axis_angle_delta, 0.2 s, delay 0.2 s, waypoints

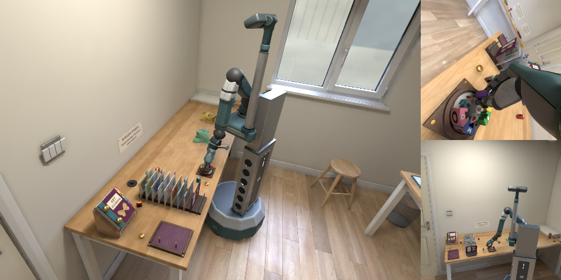R 33 459 58, 25 9 -97, -39 92 -2, 9, tips 15 33 125, 21 56 125, 4 56 125. Base. Camera -641 1326 967, 51 -67 -53, -76 -65 9

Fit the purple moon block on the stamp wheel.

position: 0.0 -0.1 -0.7; rotation: 0.68 0.47 -0.56 0.8; gripper: 0.0; thumb: 0.1 1.2 -0.4; index: 0.0 -0.6 -0.2; middle: 0.0 -0.5 -0.2
base: 0.0 0.0 0.1
